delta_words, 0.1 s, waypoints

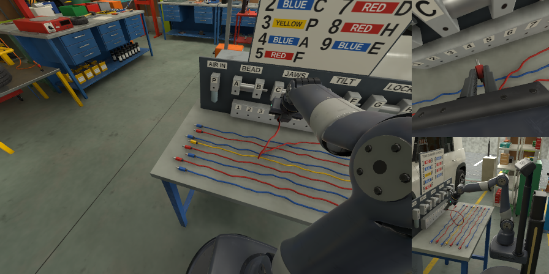R 304 402 495, 19 83 53, 94 0 -33, 16. Base. Camera 531, 0 73 69, 100 0 0

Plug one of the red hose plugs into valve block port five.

R right 31 down 29 away 10 tipaway 1 ccw 2 tipright 1 close 16 B501500501
